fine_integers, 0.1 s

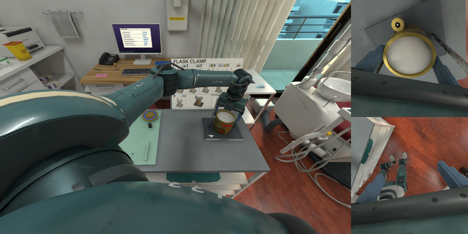R 374 -303 476, 0 0 -100, 0 -100 0, 110. L 591 168 94, 0 0 -100, 13 -99 0, 97. Base. Head 42 45. Camera 90 55 542, 52 47 -71, 67 -74 0
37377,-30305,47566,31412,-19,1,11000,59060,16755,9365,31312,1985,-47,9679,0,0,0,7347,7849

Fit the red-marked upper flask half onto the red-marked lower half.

37289,-30312,47564,31413,-14,13,11000,59069,16770,9081,31310,1990,-29,8800,3,-7,0,7341,7848
